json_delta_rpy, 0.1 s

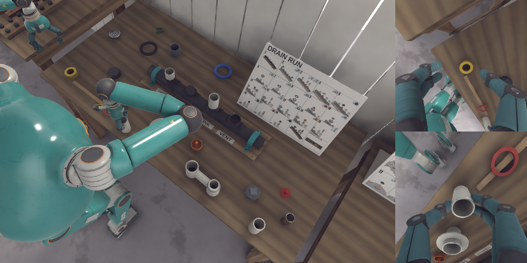R 308 -37 70, 0 1 -100, 71 70 1, 31, tips 0 -23 144, 12 25 146, -12 25 146. L 363 437 163, 0 -1 -100, 87 -50 0, 71, tips 0 45 145, 12 -44 146, -12 -44 147. Base. Camera 54 -629 1101, 36 28 -89, 62 -78 1

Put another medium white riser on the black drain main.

{"right": {"position": {"x": 0.9, "y": -1.1, "z": 18.8}, "grip": 0.13}}
